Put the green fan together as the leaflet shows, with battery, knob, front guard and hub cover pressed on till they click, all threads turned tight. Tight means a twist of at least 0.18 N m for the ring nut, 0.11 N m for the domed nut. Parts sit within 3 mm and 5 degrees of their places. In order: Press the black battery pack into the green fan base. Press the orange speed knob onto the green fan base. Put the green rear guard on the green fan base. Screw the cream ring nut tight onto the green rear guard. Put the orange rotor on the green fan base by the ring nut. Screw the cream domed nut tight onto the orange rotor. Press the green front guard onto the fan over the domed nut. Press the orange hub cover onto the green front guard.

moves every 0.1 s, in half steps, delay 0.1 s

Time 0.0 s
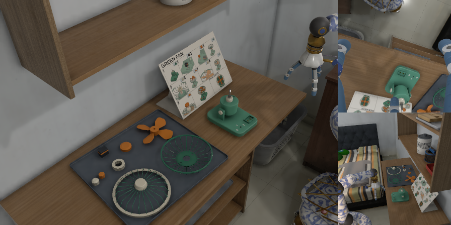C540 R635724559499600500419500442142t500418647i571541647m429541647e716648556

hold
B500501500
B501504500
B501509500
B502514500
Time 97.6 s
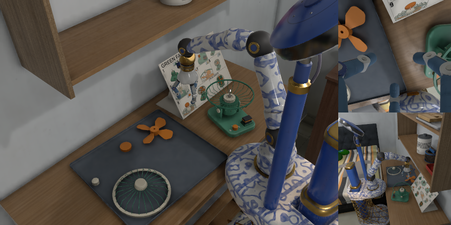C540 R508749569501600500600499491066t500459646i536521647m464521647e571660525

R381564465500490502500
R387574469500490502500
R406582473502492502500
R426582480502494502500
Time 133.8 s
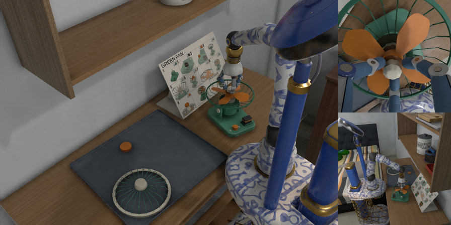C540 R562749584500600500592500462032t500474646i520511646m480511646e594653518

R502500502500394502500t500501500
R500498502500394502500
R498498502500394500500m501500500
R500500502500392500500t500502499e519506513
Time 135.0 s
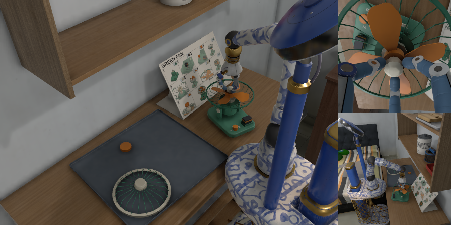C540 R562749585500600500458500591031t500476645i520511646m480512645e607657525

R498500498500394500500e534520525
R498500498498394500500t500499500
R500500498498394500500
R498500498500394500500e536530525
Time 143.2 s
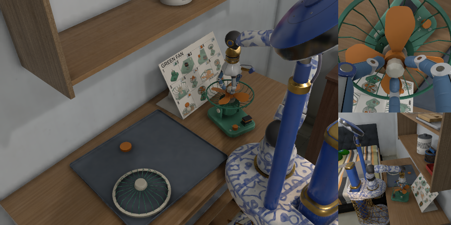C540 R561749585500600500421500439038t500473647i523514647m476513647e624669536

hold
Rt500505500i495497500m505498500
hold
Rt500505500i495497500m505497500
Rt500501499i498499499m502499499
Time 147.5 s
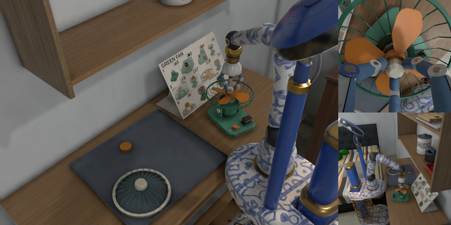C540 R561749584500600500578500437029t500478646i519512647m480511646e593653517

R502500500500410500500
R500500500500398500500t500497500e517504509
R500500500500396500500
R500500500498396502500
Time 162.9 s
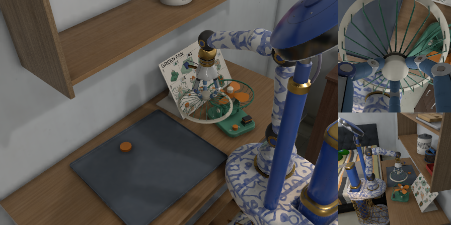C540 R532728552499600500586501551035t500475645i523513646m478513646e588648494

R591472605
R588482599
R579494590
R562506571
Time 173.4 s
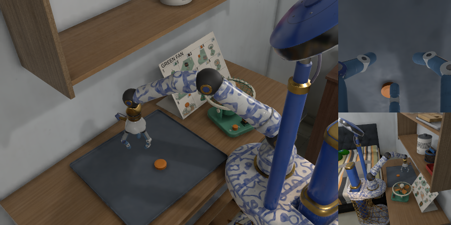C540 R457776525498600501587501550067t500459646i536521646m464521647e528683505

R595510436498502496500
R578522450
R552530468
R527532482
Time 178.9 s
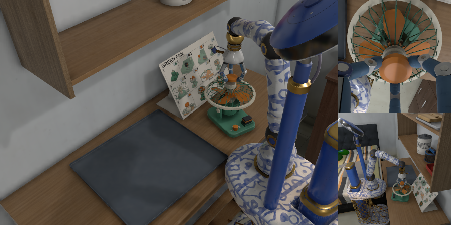C540 R562734584500600500587500549045t500471645i527516645m474516645e582651508

hold
hold
R498510500
R498522500
R500524500
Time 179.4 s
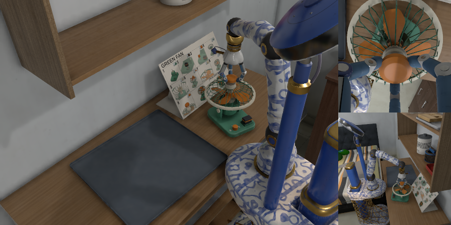C540 R562735584500600500587500549045t500471645i527516645m474516645e582651508

R500522498
R500520498
R500518500
R500518500
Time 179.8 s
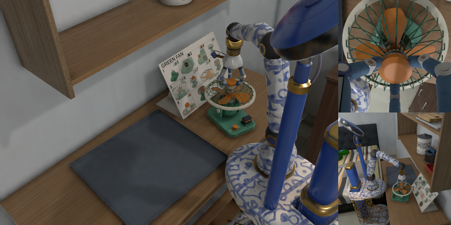C540 R561740584500600500587500549045t500471645i527516645m474516645e581651509

R500520500
R500526500
R502528500
R502530500
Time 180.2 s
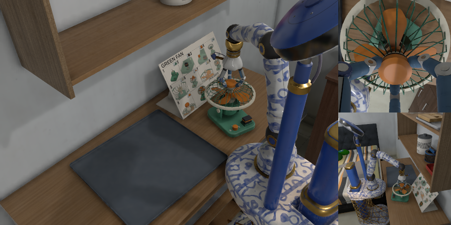C540 R561741584500600501587500549044t500471645i526516644m474516645e581651510

hold
hold
R500518500
R500508500
R500502500
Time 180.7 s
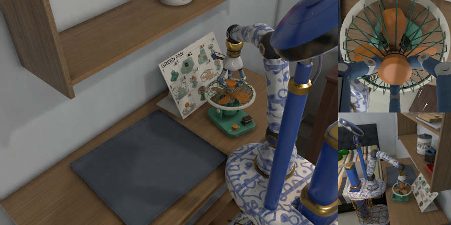C540 R561741584500600501587500549044t500470645i526515644m474516644e581652510

R500496500
R500494500
R500494500
hold
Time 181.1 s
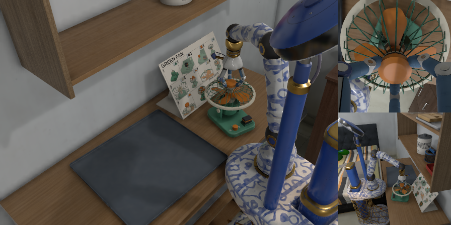C540 R561741584500600500587500550045t500470645i526515645m474515645e581652509

R500494500
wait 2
Rt500521492i474485487m527485487
R500496500t500499500i499500500m501500500
Ri501500500m499500500
R500494500t500499500i501500500m499500500
R500482500t500499500i501500500m500500499
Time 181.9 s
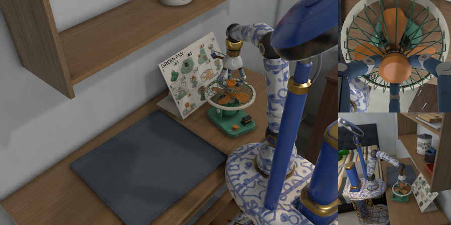C540 R561741584500600500587500550050t500467645i529517645m471516646e581651509

R502466496t500498500i501501500m499501500
R507450483t500491500i507505500m492505500
R515440465t500485501i513508501m487508501
R525444438t500481501i517510501m483510501
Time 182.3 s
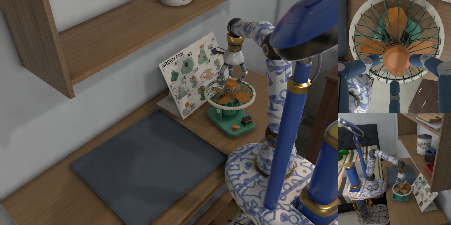C540 R562732582500600500587500549059t500462646i532519646m468519646e583650506

R532456419t500481501i517510501m483510501
R528472428i512507500m488507500
R522484448t500493500
R513494467
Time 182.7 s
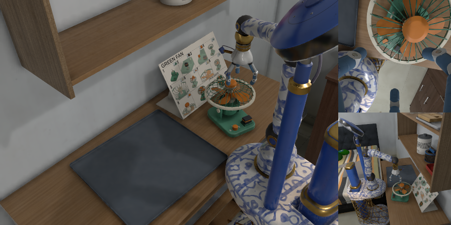C540 R568723567500600501587500549100t500442647i550529647m450529647e595648492

R508496479
hold
hold
R500500500
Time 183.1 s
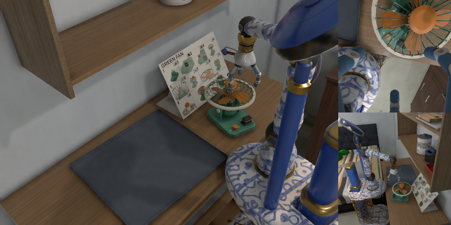C540 R570723563500600500587500549103t500440647i551530647m449530647e598648488

hold
R500500500500498500500
hold
hold
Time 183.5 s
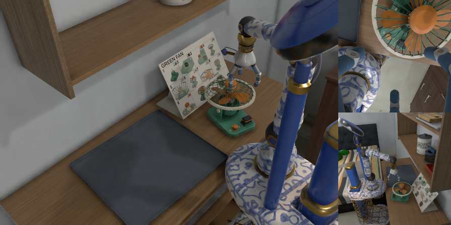C540 R570723563500600500587500550103t500440647i551530647m449530647e598648488

hold
hold
hold
hold
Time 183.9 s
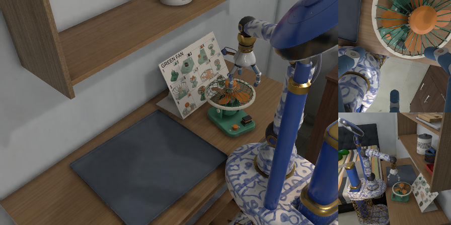C540 R570723563500600500587500550103t500440647i551530647m449530647e598648488

hold
hold
hold
hold
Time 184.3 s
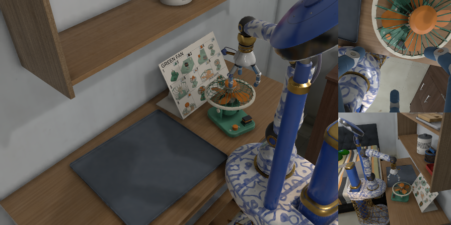C540 R570723563500600500587500550103t500440647i551530647m449530647e598648488

done
